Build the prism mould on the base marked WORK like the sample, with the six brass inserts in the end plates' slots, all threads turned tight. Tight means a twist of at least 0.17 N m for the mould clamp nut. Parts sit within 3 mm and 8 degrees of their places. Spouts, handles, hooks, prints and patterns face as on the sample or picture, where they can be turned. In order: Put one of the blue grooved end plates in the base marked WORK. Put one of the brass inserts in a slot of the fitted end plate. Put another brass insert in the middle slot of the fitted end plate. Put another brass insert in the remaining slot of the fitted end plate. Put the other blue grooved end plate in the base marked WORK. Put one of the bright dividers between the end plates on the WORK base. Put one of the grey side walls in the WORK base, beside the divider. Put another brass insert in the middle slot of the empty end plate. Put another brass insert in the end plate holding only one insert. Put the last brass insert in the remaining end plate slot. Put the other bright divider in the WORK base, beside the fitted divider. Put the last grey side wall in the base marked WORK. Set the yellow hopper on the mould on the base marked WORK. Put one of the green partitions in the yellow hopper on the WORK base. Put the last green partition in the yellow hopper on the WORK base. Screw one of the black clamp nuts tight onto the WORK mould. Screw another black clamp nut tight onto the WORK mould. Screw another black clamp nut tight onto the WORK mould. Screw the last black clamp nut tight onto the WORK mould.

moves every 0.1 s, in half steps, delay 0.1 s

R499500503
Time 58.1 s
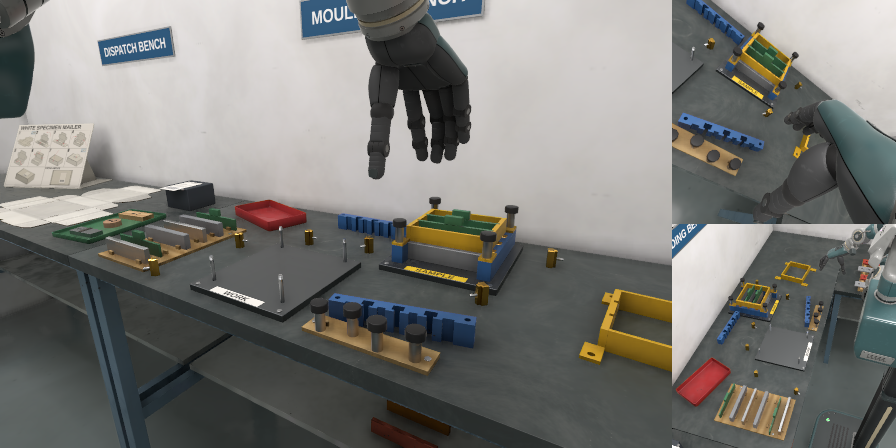C518 R519514357500600500559500580096t515488623i521606624m504606625r487607622l472604602e455418296

R506494505500506500500t500506501i500494501m500494500r500494500l500496502
R515484508500516500500t500511501i500489501m500488500r500488500l500491504
R522478510500520500500t500511501i500488501m500488500r500488500
R521478514500522500500t500512500i500488500m500488500r500488500
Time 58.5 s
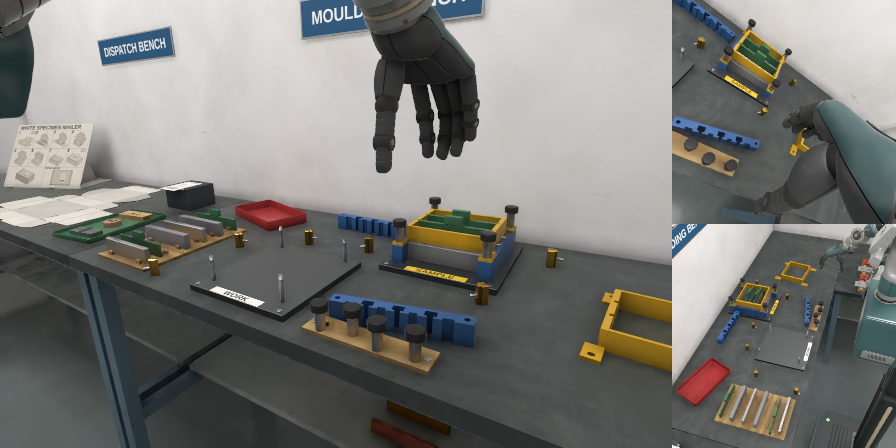C518 R522512358500600500566500575082t515498624i521595626m504596625r488596622l472597606e456413300

R516484510500516500500t500512500i500489500m500488500r500488500l501494503e512468538
Rt500512500i500489500m500488500r500488500l501490503e508486520
R501496502t500513500i500489500m500488500r500488500l501485502
Rt500511500i500490500m500489500r500490500l500486501
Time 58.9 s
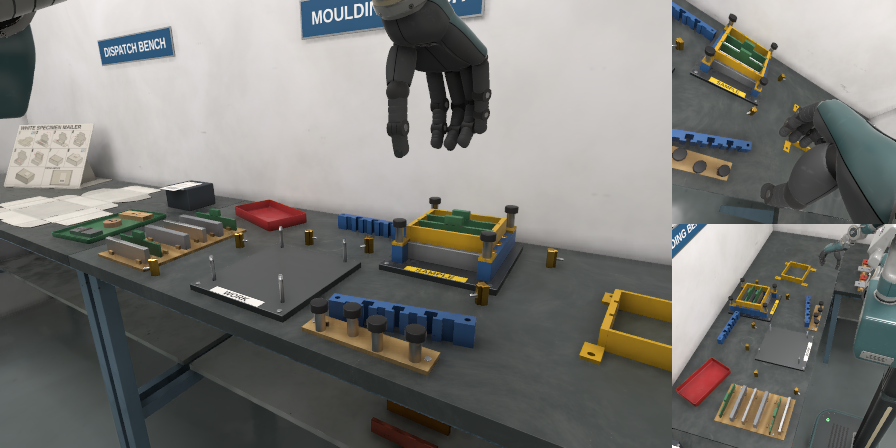C518 R525510360500600500571500570057t515510624i521583626m504583625r488583622l473588609e458408306

Rt500510499i500495499m500498499r500495500l500493500
Rt500499500i500498500m500498500l500499500
Rt500501500i500498500m500498500r500498500l500498500
R496498501t501512498i500492499m500495499
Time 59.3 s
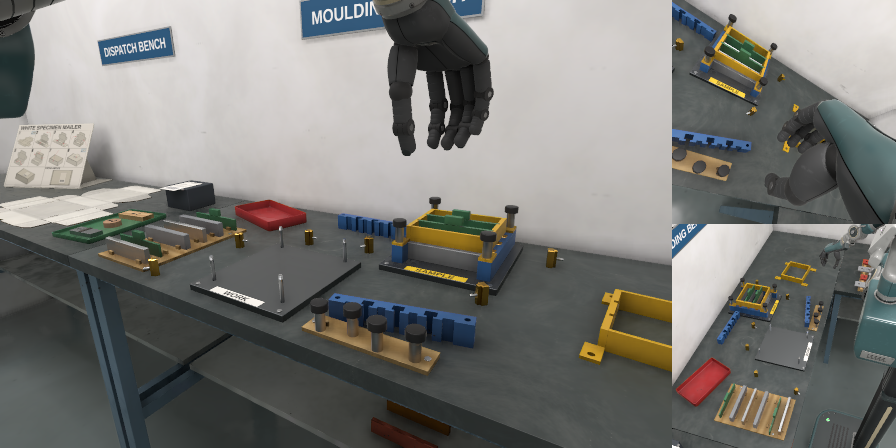C518 R525510360500600500571500570042t515519624i521576625m504577625r488576622l473578609e458408306

Rt500502500i500499500m500498500r500499500
Rt501511498i500495499m500497499
R496500501t499494501i500503501m500501501
hold
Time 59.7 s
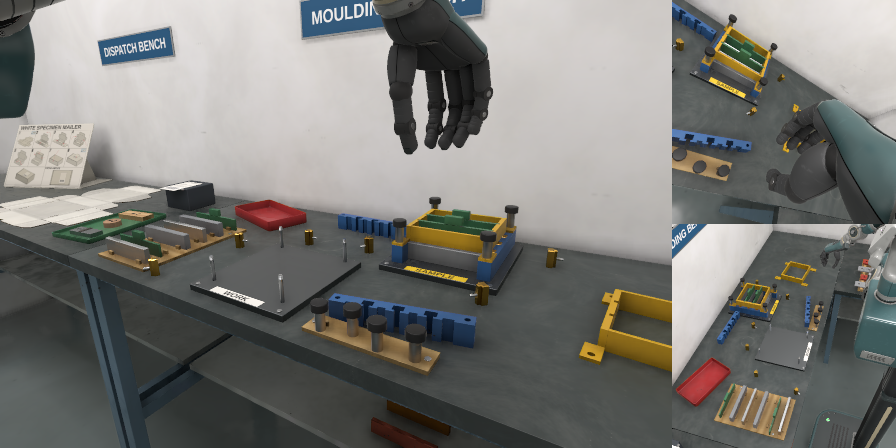C518 R525510360500600500571500570030t516527623i521570625m504573624r488575622l473576609e458408306

hold
B499498505
B498494514
B497489525
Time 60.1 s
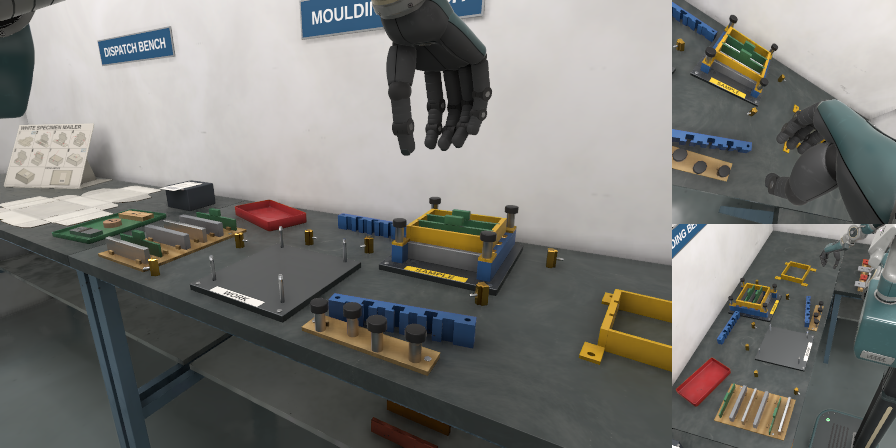C518 R525510360500600500571500571038t515520624i521573626m504574625r488575622l473576609e458408306

B495485534
B494482542
B493479550
B493475557
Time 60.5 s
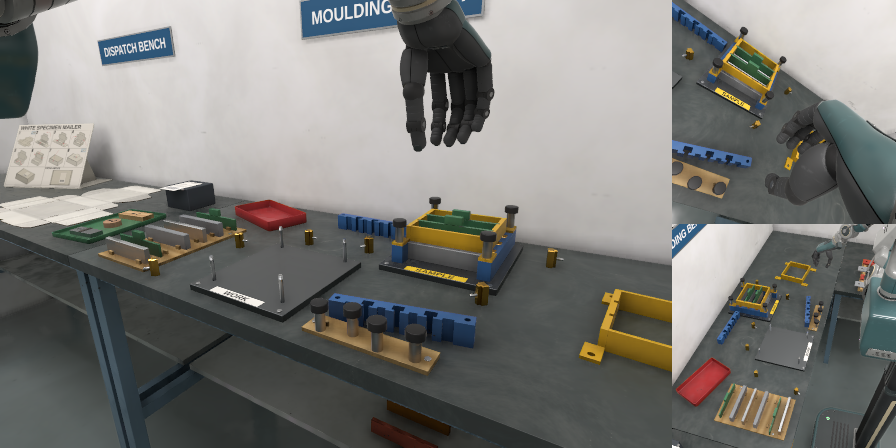C518 R529510370500600500563500578039t515520624i521573626m504574625r488575622l473576609e467408308

B492472564
B491470570
B490468575
B490466579
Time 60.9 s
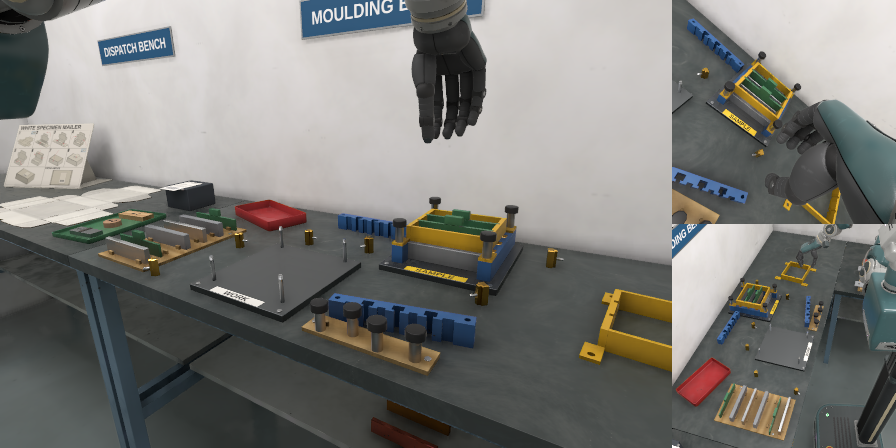C518 R535510389500600500547500588039t515520624i521573626m504574625r488575622l473576609e485408317

B490464581
B490464583
B490463584
B491464584
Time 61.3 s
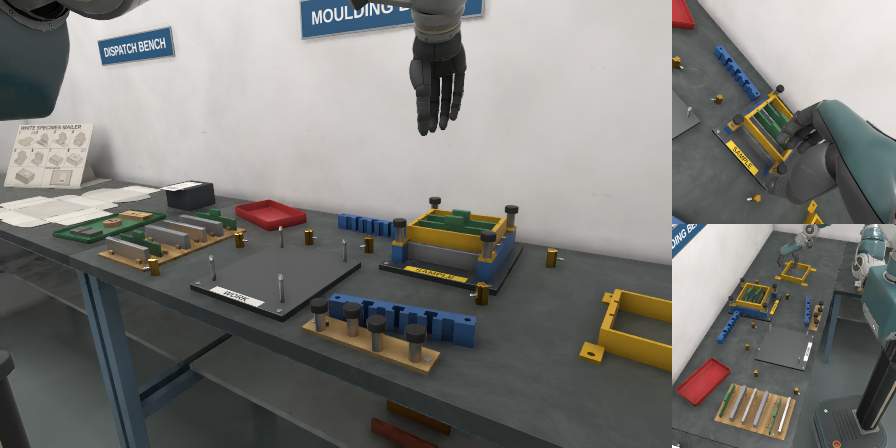C518 R536510414500600500524500597039t515520624i521573626m504574625r488575622l473576609e505408331

B491464582
B490466579
B490468575
B491470571
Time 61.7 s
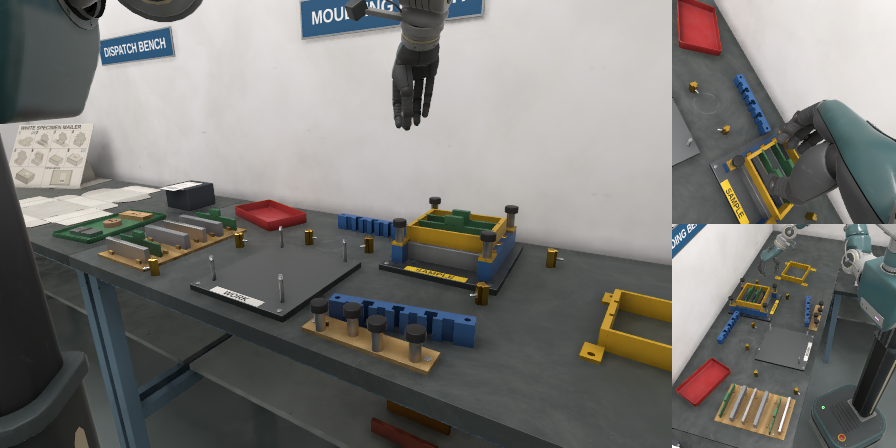C518 R531510439500600500500500600039t515520624i521573626m504574625r488575622l473576609e521408351

B492472565
B493475559
B493478551
B494481543
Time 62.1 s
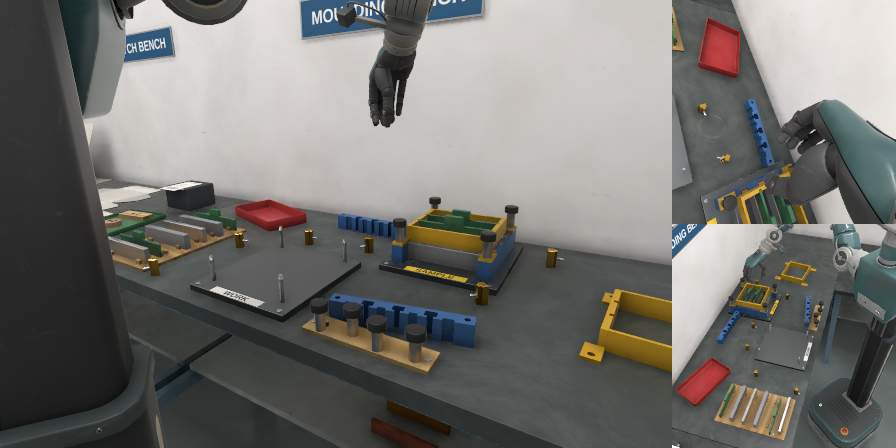C518 R524510457500600500482500598039t515520624i521573626m504574625r488575622l473576609e530407369

B495485534
B497490525
B498494515
B499497506
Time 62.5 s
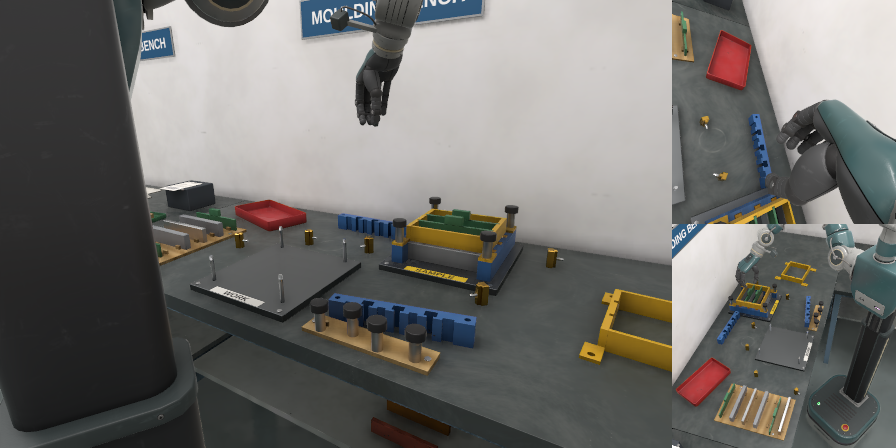C518 R519510465500600500473500596039t515520624i521573626m504574625r488575622l473576609e533407380

hold
hold
hold
hold
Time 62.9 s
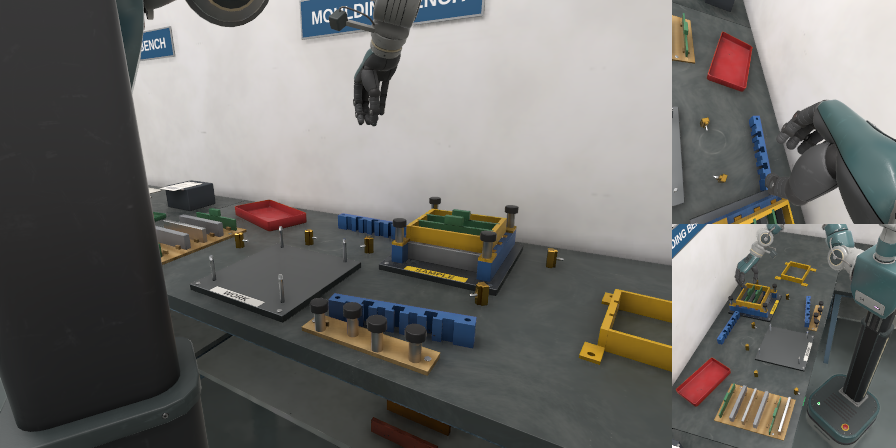C518 R518510465500600500472500596039t515520624i521573626m504574625r488575622l473576609e534407381

hold
R496500499501500502500
R490504503504500505500
R484512509507500508500
R477518513509500514500
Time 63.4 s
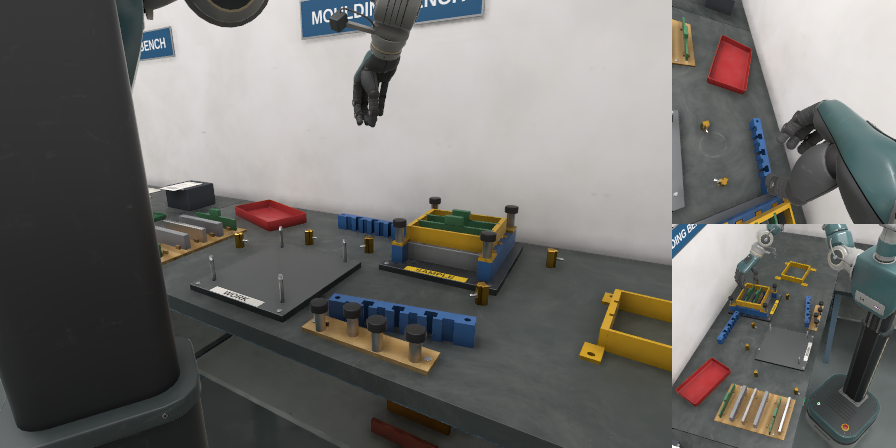C518 R517510466498600501472498596039t515520624i521573626m504574625r488575622l473576609e535409381

R469524520512502517500e537550510
R460528525515502521500e540562515
R449534531515502522500e543576518
R440536536516502524500
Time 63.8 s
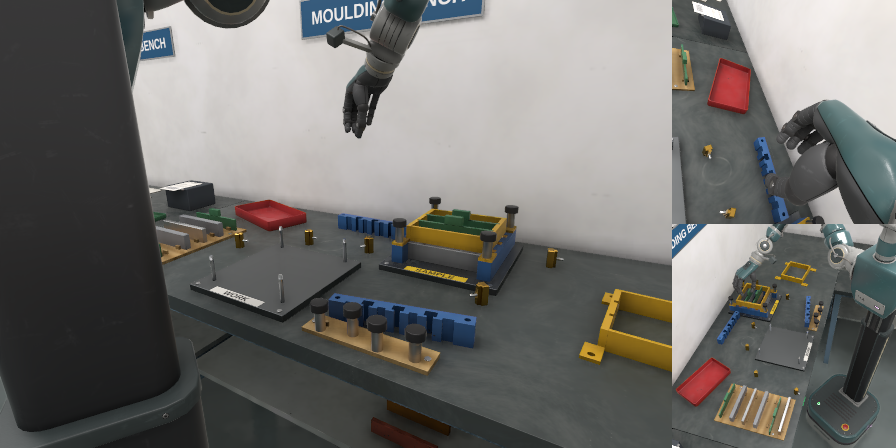C518 R510516471484598510474486596039t515520624i521573626m504574625r488575622l473576609e541418383

R430540539516504524500e539598532
R419542542513504523500e534606542
R408544539510504518500e523608554
R396544537507502515500e510604564
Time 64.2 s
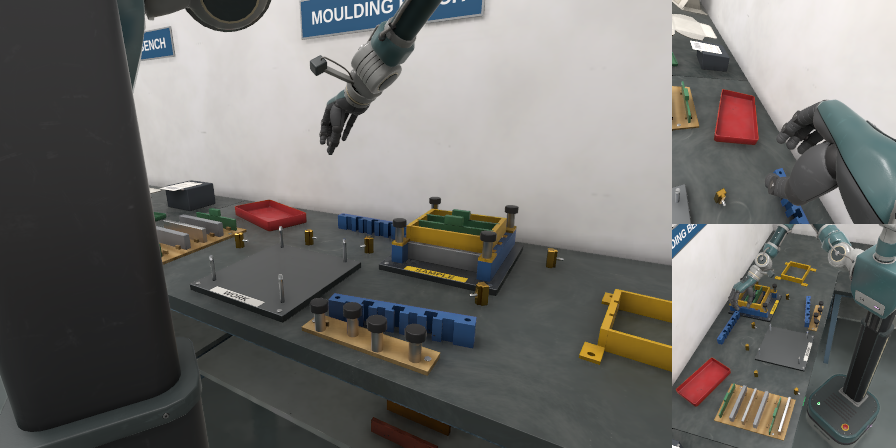C518 R494525480468593521480472594039t515520624i521573626m504574625r488575622l473576609e549437389

R384544532503500510500e496600575
R374542525499496504500e484594583
R368536514497490499500e471578587
R366532502494484494500e459566588
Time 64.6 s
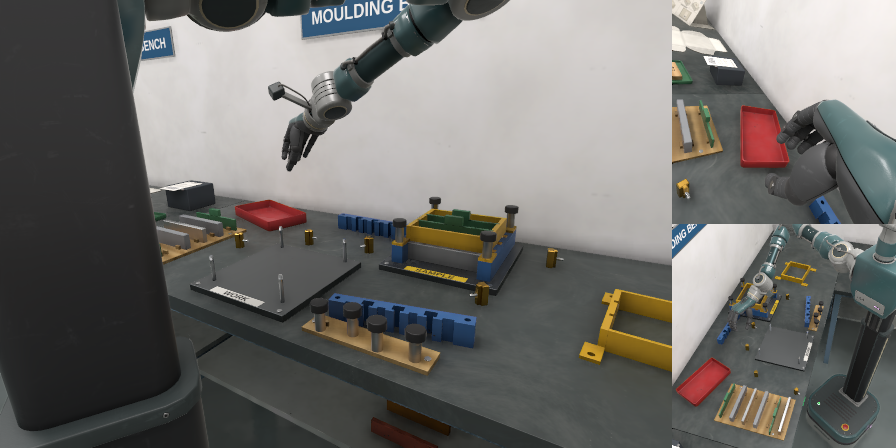C518 R470535487463590521481471594039t515520624i521573626m504574625r488575622l473576609e549458405

R367528491492480488500e451554591
R373520481492478482500e440536590
R382512472495474476500e435518585
R396510463494472475500e437510574
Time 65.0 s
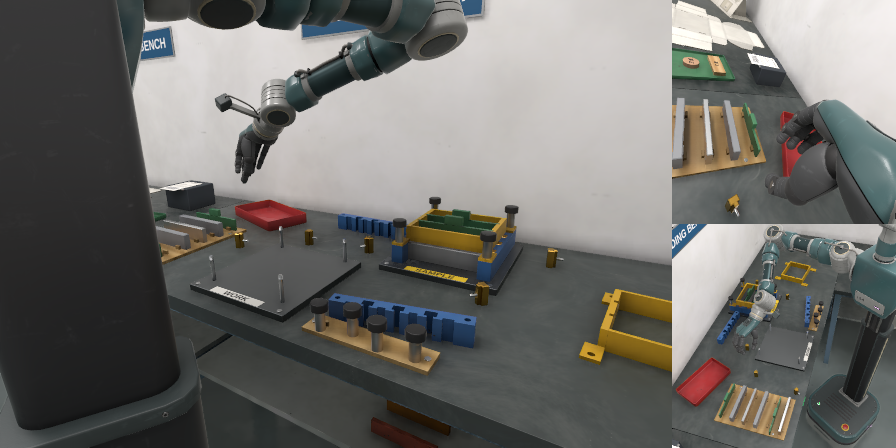C518 R443540485470595510464479591039t515520624i521573626m504574625r488575622l473576609e538470424

R412506460494470475500e435498566
R429502461497472476500e438488557
R443500465499474475500
R456500468499476477500
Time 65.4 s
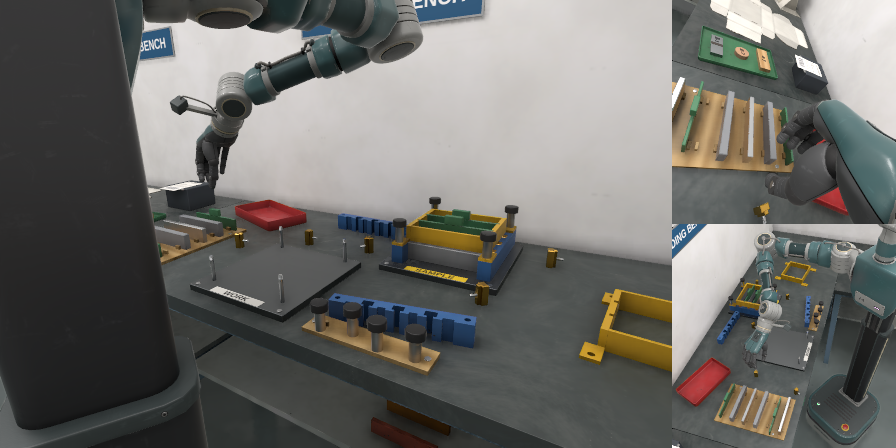C518 R426542477487599502443491582039t515520624i521573626m504574625r488575622l473576609e525470439

R467498475498480482500
R479498479500486487500
R487498485500492492500e485490511
Re489492505
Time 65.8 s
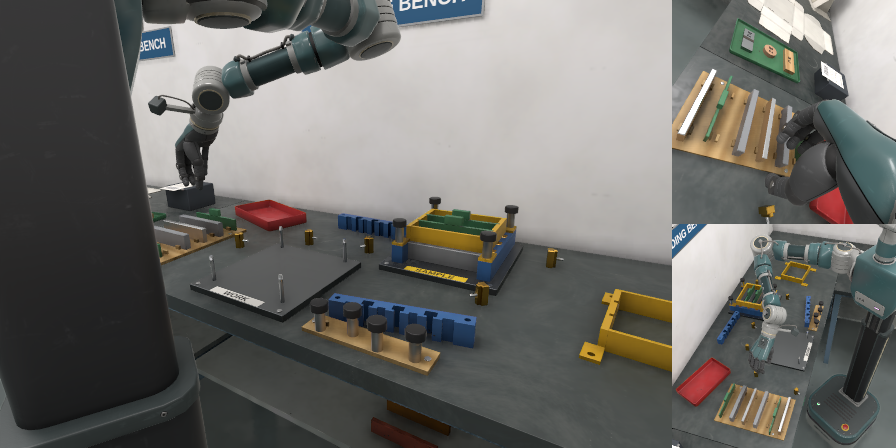C518 R420542473499600500432499574039t515520624i521573626m504574625r488575622l473576609e516468445

hold
hold
hold
R515502502500506500500
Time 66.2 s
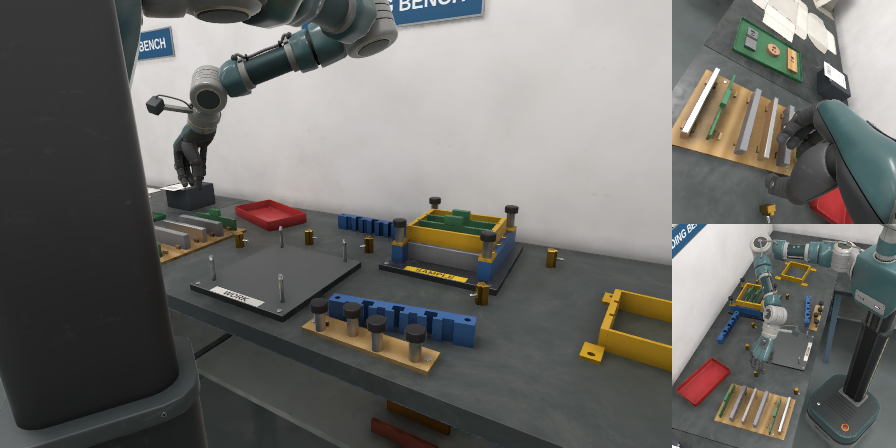C518 R420542472500600500432500573039t515520624i521573626m504574625r488575622l473576609e515467446

R533506506500512500500
R557512514500522500500
R577516520502530499500
R593520523500536500500
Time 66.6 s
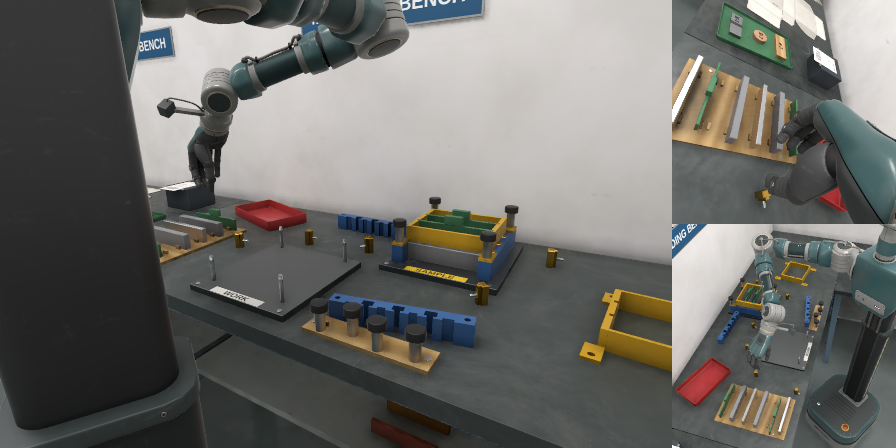C518 R429544475500600500441500581039t515520624i521573626m504574625r488575622l473576609e519468443

R600522525500540500500
R605524528500542500500
R605524528500542500500
R605522528500542500500e539492458
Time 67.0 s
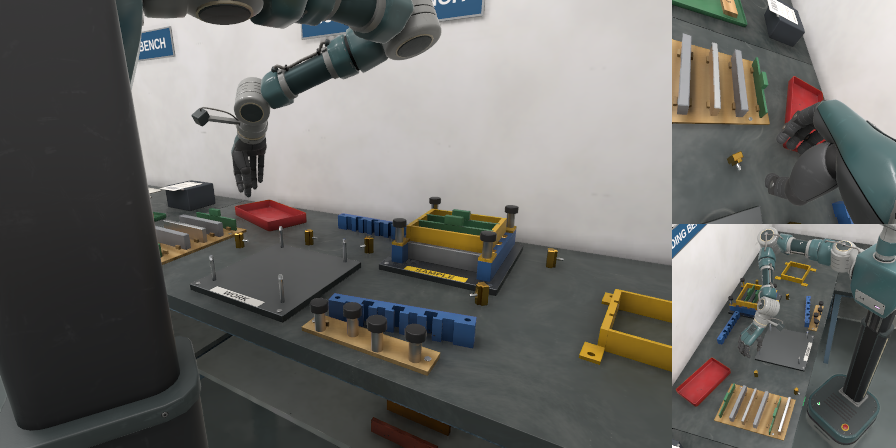C518 R453550481500600500470500596039t515520624i521573626m504574625r488575622l473576609e533469431

R605522528502542499500e532492463
R605522528502542499500e527494466
R605524526500542500500e524496469
R605524526500542500500e519496473
